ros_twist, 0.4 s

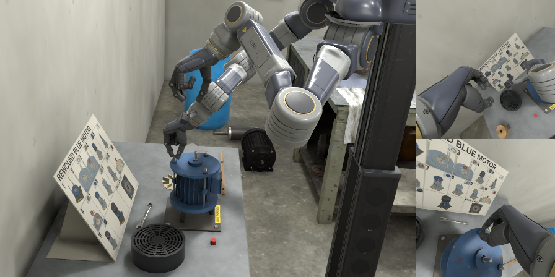R 491 -5 218, 0 0 -100, 86 -50 0, 0, tips 15 37 125, 16 58 126, 7 44 67, -10 42 60, -22 41 54. L 444 165 472, 2 1 -100, -98 17 -2, 26, tips 15 -27 124, 24 -67 125, 7 -67 125, -10 -40 66, -21 -39 59. Base. Camera 406 1308 898, -1 -90 -43, -100 -2 5

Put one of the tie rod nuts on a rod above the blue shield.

right_twist: {linear: {x: 0.000, y: -0.001, z: -0.005}, angular: {x: 0.00, y: 0.00, z: 0.00}}
right_gripper: {position: 0.000}
right_thumb: {thumb_x: 0.000, thumb_y: 0.000, thumb_z: 0.000}
right_index: {index_x: 0.000, index_y: 0.000, index_z: 0.000}
right_middle: {middle_x: 0.000, middle_y: 0.000, middle_z: 0.000}
right_ring: {ring_x: 0.000, ring_y: 0.000, ring_z: 0.000}
right_little: {little_x: 0.000, little_y: 0.000, little_z: 0.000}
left_twist: {linear: {x: 0.000, y: 0.000, z: 0.000}, angular: {x: 0.00, y: 0.00, z: 0.00}}
left_gripper: {position: 0.026}
left_thumb: {thumb_x: 0.000, thumb_y: 0.000, thumb_z: 0.000}
left_index: {index_x: 0.000, index_y: 0.000, index_z: 0.000}
left_middle: {middle_x: 0.000, middle_y: 0.000, middle_z: 0.000}
left_ring: {ring_x: 0.000, ring_y: 0.000, ring_z: 0.000}
left_little: {little_x: 0.000, little_y: 0.000, little_z: 0.000}
cmd_vel: {linear: {x: 0.000, y: 0.000}, angular: {z: 0.000}}
